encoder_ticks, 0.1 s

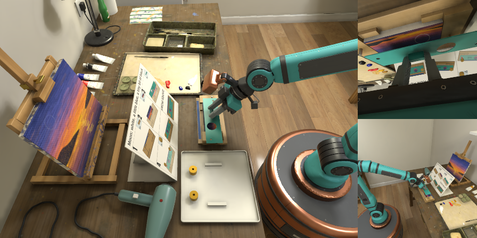R joints 22 -14 127 14 29 -20, 592 -187 80, 62 -12 -77, 21 98 1, 29. Base. Camera 811 361 763, -10 -62 -78, -98 21 -4
2299,1888,3495,2209,2376,1823,29,0,0,2048

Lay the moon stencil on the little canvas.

2352,1898,3495,2266,2379,1731,18,0,0,2048
